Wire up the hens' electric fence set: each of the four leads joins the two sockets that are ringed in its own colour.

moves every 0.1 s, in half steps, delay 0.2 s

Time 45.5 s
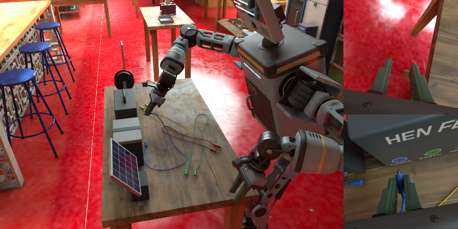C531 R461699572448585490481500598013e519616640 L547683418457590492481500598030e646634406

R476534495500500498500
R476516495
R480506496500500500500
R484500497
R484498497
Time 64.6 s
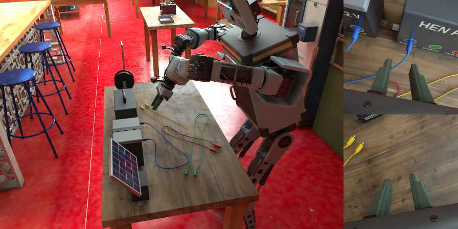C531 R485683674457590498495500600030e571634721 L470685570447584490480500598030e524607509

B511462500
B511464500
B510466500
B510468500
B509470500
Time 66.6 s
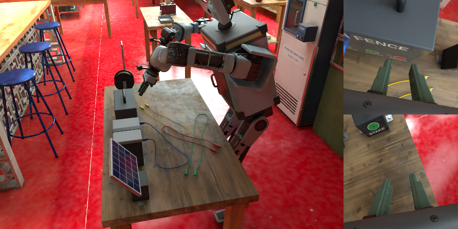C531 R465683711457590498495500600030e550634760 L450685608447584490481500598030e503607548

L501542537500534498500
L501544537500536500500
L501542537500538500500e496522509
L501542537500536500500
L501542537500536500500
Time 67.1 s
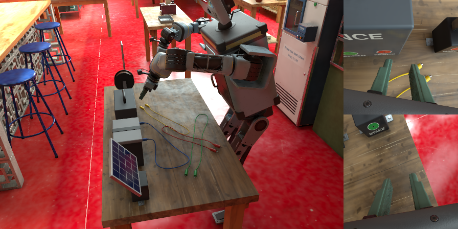C531 R465683711457590498495500600030e550634760 L450696617447584506511500599030e502614549

L503544535500534498500
L501538535500532498500
L502532529500528500500
L502524519500520500500
L500512508500510500500
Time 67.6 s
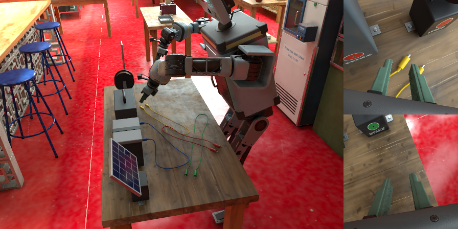C531 R465683711457590498495500600030e550633760 L450707626452585522542500591030e501621552

hold
hold
L500500500 E500502
E500517
E500539
E500557
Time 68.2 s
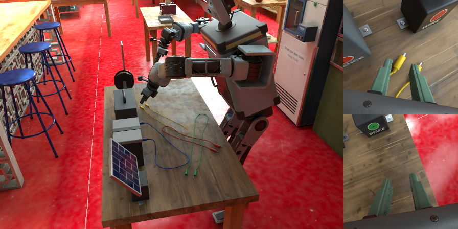C531 R465683711457590498495500600030e550633760 L451710628453585525548500588030e501624553

E500555
hold
hold
hold
hold
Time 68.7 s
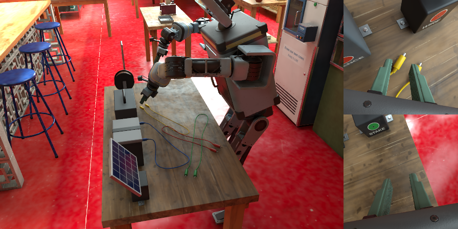C531 R465683711457590498495500600030e550633760 L451710628453585525548500588030e501624553

hold
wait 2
L493518505
L488536508
L488542508500502498500
L491538506e501544506
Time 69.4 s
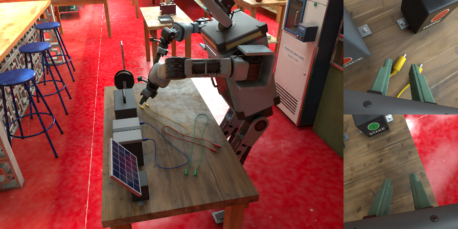C531 R465683711457590498495500600030e550633760 L450712629453585525548500588030e501625553

L493534503e502540502
L498528502500500502470
L498514502500500502500
hold
L498502500
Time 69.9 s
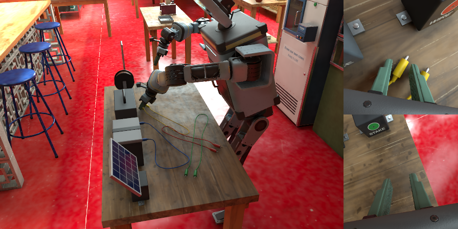C531 R465683711457590498495500600030e550634760 L448721630454585526549500587022e501635556

hold
hold
hold
hold
L500470498
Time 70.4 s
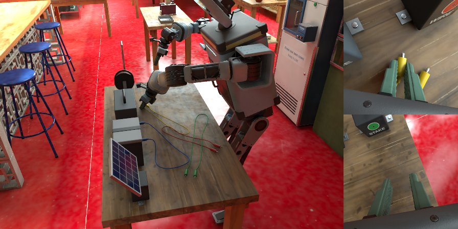C531 R465683711457590498495500600030e550634760 L448721630454585526549500587013e501636556

L502436492500498500500
L506420471500494500500e499436463
L513424445500490500500
L516446420500486500500
L520472402500484498500e513466417
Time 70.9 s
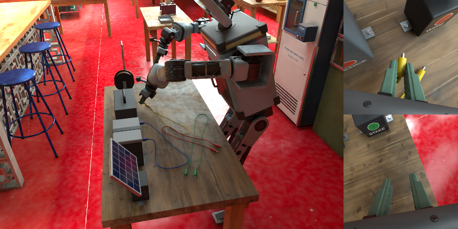C531 R465683711457590498495500600030e550634760 L449708626453585524546500589013e500627551

L521484396500482498500e517472416
L523488395498482500500e523478417
L523492395498482500500e529484418
L521490394500482500500e535484419
L522492392500482500500e539486420
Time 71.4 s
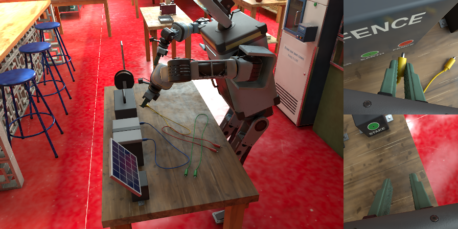C531 R465683711457590498495500600030e550634760 L455701599450585517532500595013e505618529

L524492393500482500500e542490425
L523492395498480500500e548488424
L524490393498480500500e553488427
L523490395500482500500e557490432
L523492395500482500500e566506426
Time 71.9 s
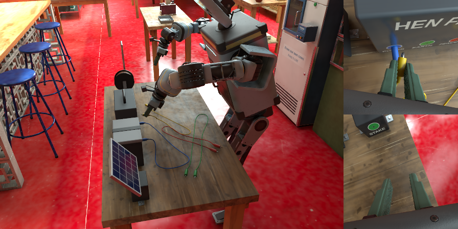C531 R465683711457590498495500600030e550634760 L461698570448585507514500599013e516614507

L523490395500482500500e574518425
L521490394500482500500
L523492395500480498500e577516440
L523490395500480498500e580520447
L523492396498482500500
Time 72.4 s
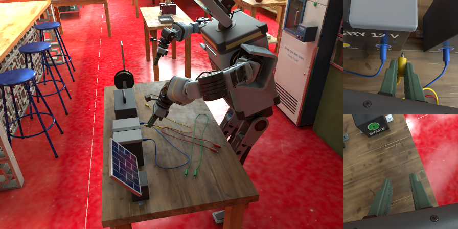C531 R465683711457590498495500600030e550633760 L467696541447585499497500600013e535615488

L522490400498484502500
L518494420500486500500
L512494441500490500500
L506496471500494500500
L502500490
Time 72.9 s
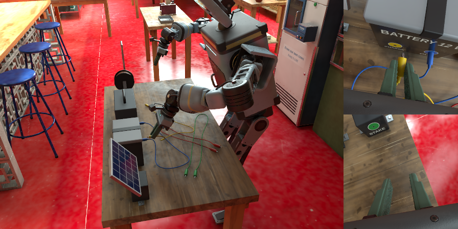C531 R465683711457590498495500600030e550634760 L473694516448585491482500598013e555619476

L500500500
hold
L500504502
L496526501
L494550501e483528505
L492564500500500498500
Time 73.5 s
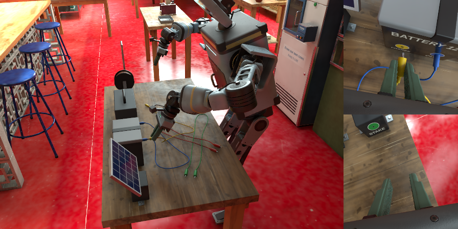C531 R465683711457590498495500600030e550634760 L474694514448585490480500598013e558620475

L490564500
L482548498
L478534498
L478516498
L482504496
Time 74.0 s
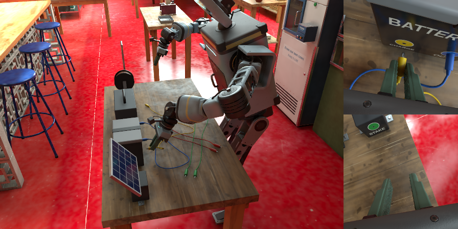C531 R465683711457590498495500600030e550634760 L471709514449585490480500598013e552627477

L484498497
L484500497
L482500498500502502500
L478498498
L472498496499502504500
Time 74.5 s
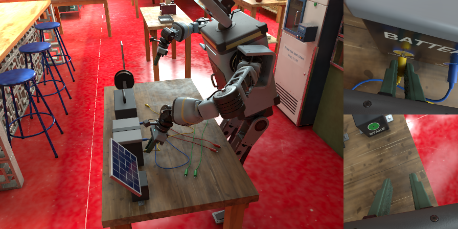C531 R465683711457590498495500600030e550634760 L466711513449585490480500598013e548628478

L468496496499504506500e486494507
L474496499
hold
hold
hold
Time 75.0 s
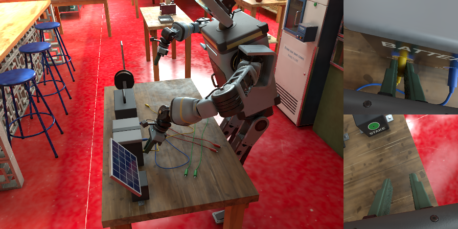C531 R465683711457590498495500600030e550633760 L464711512449586490482501598013e547627479

L485496501501500504500
L493498503502498502500
L499500504
L501500504500500500500
L501500504500500500500
hold
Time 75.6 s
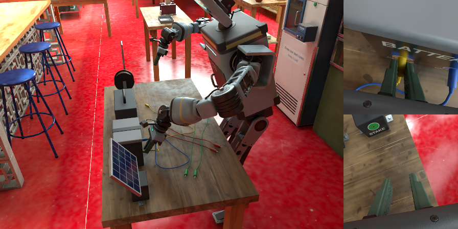C531 R465683711457590498495500600030e550633760 L464711512449586490481500598013e547627479

hold
L501500504502500500517
hold
hold
hold
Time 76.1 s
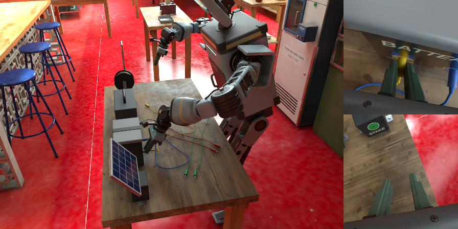C531 R465683711457590498495500600030e550633760 L464711512449585489480500598015e547627479

L504496501
L520472504500502500500
L537446507500504500500
L553436513500512500500
L560442518500524498500
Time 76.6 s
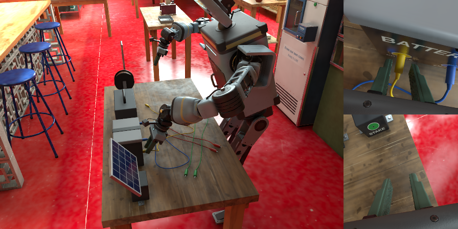C531 R465683711457590498495500600030e550633760 L466708513449585490481500598030e549626478

L549466518500532500500
L535492519500536500500e543496488
L525508527500540500500
L516510540500540500500e509510498
L509512565500538500500
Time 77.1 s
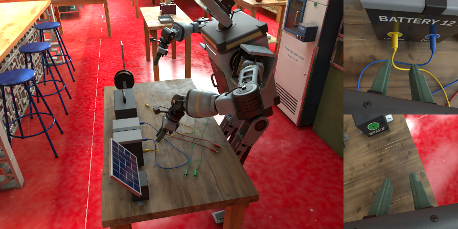C531 R465683711457590498495500600030e550633760 L479697518448585502503500600030e565623473

L500512590500536500500
L487510605500530500500
L482514611500524500500
L478512612500520500500e404500542
L476510611500516500500e402502552
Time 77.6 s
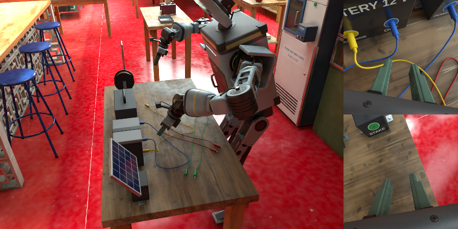C531 R465683711457590498495500600030e550634760 L481700537451585519536500593030e556624475

L474512609500514500500e407508559
L474512609502514500500e411514566
L474510607502514500500e419512567
L476510609500514500500e424514574
L474508609500514500500e429514582
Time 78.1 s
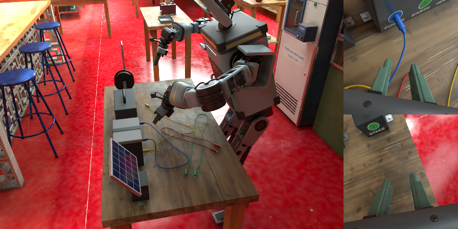C531 R465683711457590498495500600030e550633760 L474703567455585526551500586030e531626490

L474510609500516500500e436512583
L476514607500516500500e444516585
L474506609502514502500e450512588
L476510609502514500500e455514591
L476510607500514500500e463514593
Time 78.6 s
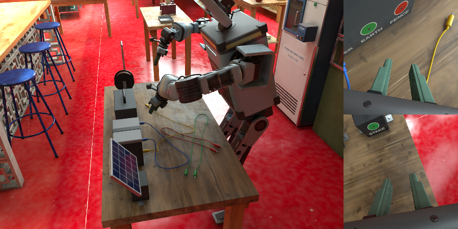C531 R465683711457590498495500600030e550633760 L467706597459585532562500578030e512630512

L476508607500514500500e470512596
L478510602502514500500e478512591
L481508582502512500500
L486506558500508502500
L492500531
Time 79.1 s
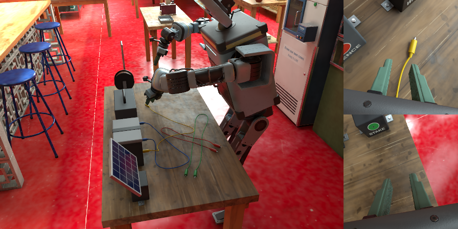C531 R465683711457590498495500600030e550633760 L460709626464585538572500569030e502633537

hold
hold
hold
hold
hold
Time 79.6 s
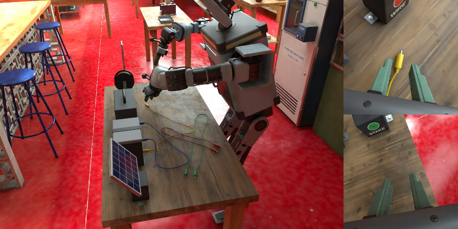C531 R465683711457590498495500600030e550634760 L458709634464585539574500567030e501635545

L500502498
hold
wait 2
L495518507
L489534512500502500500
L491542513
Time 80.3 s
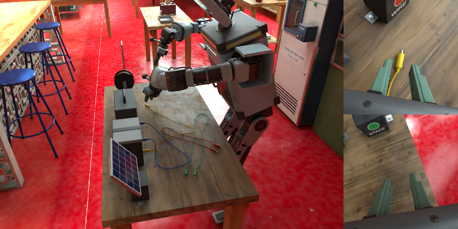C531 R465683711457590498495500600030e550634760 L458710633464585539574500567030e501635545

L492538509
L495534505
L498526502500500500470e502512511
L500516502
hold
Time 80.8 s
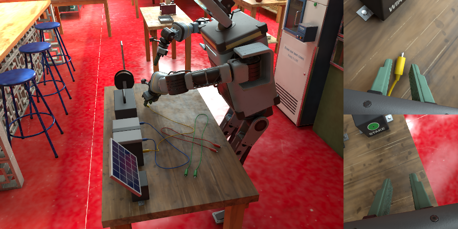C531 R465683711457590498495500600030e550634760 L456719636465585539575500566030e502642549

L500502500
hold
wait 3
L500468498
L502434490
L503416466500494500500e495440454
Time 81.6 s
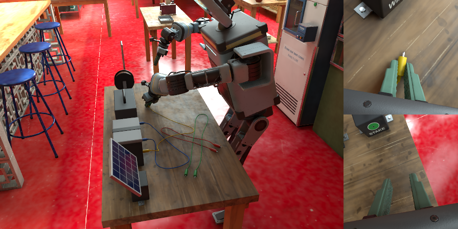C531 R465683711457590498495500600030e550633760 L456721636465585540575500566012e502643550

L511426437500488500500e501442433
L514450411500484500500e511458415
L515474395500482498500e521474406
L517490387500482498500e530484404
L517492387500480500500e535486407
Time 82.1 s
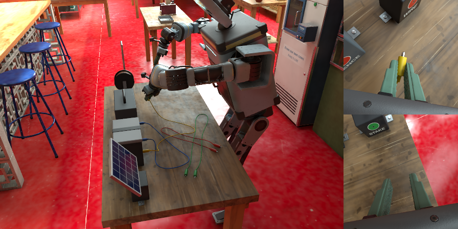C531 R465683711457590498495500600030e550634760 L458704624462585537570500572012e502630536

L517494387500480500500e541490410
L518496389500480500500e546492413
L517494387498480500500e551490417
L517494387498480500500e557490420
L518494389500482500500e562492423
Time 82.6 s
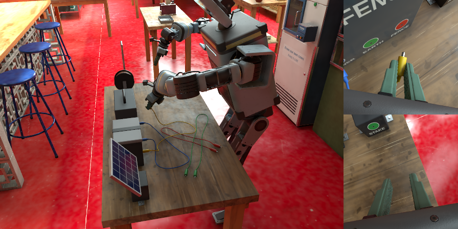C531 R465683711457590498495500600030e550634760 L463701594456585530556500583012e513627511

L519492387500482500500e570492424
L518494389500480500500e570494435
L517492387500480500500e575494440
L517494387500480498500e579494444
L519494387500480500500e579496453
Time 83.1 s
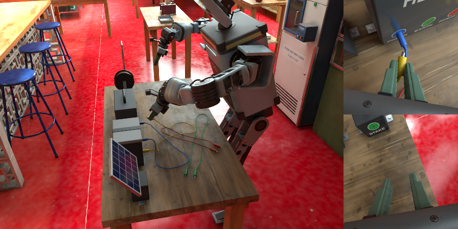C531 R465683711457590498495500600030e550634760 L468699563451585521539500592012e530625490

L518494389498480500500e578496459
L519494387498480500500e581496461
L517492387500480500500
L519494387500482500500
L517492387500482500500
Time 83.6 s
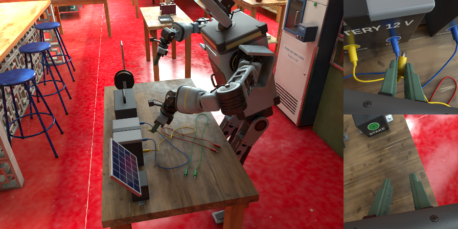C531 R465683711457590498495500600030e550634760 L473698532448585511522500598012e553623477

L518494389500480500500
L519492387500480500500
L519492387500480500500e556500493
L517492387500480500500
L516492389498480500500
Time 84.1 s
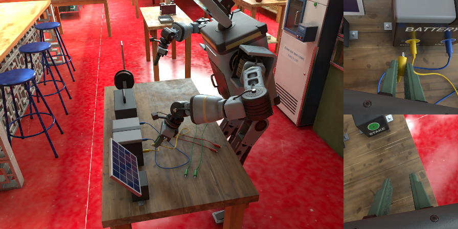C531 R465683711457590498495500600030e550634760 L478696502447585502504500600012e574626471

L518494389498480500500
L517494395500482500500
L515494413500484500500
L510496439500488500500
L504498468
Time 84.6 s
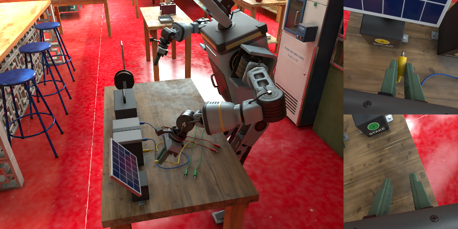C531 R465683711457590498495500600030e550634760 L483694472447585493486500599012e585627470

hold
L500500498
hold
hold
L496526501500500498500
L492554500
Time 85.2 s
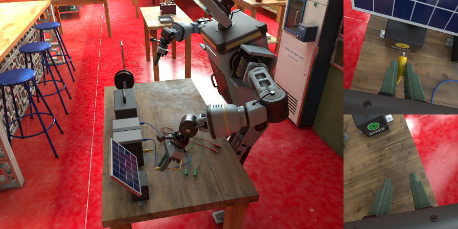C531 R465683711457590498495500600030e550634760 L484693463448585490480500598012e587627470

L488566500
L486564499e463500501
L482550498498500498500
L476532497
L478518498500500500500
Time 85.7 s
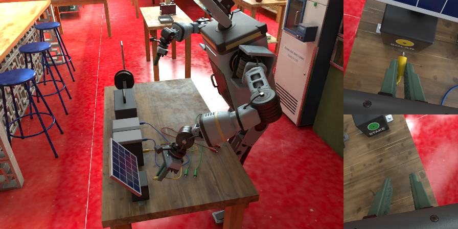C531 R465683711457590498495500600030e550634760 L481708463449585490481500598012e580628470

L482506498e481508502
L484500497e487508502
L486500497
L482498498
L476496497500502502500
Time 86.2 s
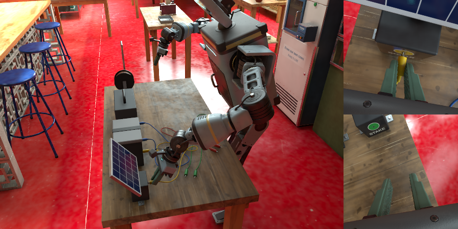C531 R465683711457590498495500600030e550634760 L476711462449585490480500598012e573629471

L470494498499502506500
L468494498498502508500
L470494498
hold
hold
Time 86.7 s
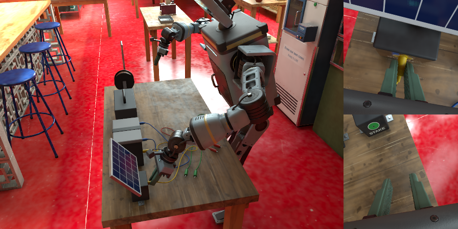C531 R465683711457590498495500600030e550634760 L475711462450586490481501598012e570629472

L484496499499500506500
L494498501499500504500
L500500502502500502500
L502502502502500500500
hold
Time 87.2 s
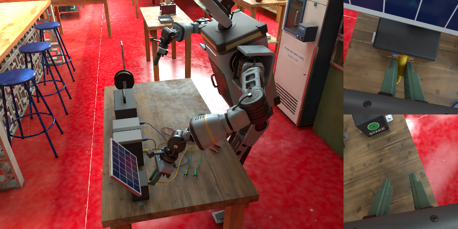C531 R465683711457590498495500600030e550634760 L475711462450586490481501598012e570629471

hold
L502502502500500500518
hold
hold
hold
L508486502
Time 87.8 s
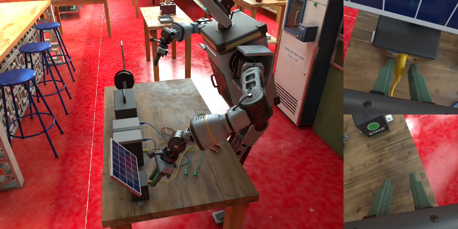C531 R465683711457590498495500600030e550634760 L475711462450586490481500598030e571629471

L522466504
L536444505
L547430508
L551422510
L551422510
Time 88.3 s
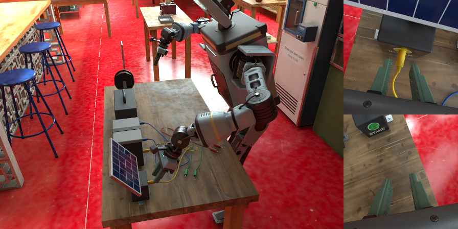C531 R465683711457590498495500600030e550634760 L479704463450586490481500598030e578628471

L555432511
L563452513
L563476513
L551498510
L531508506
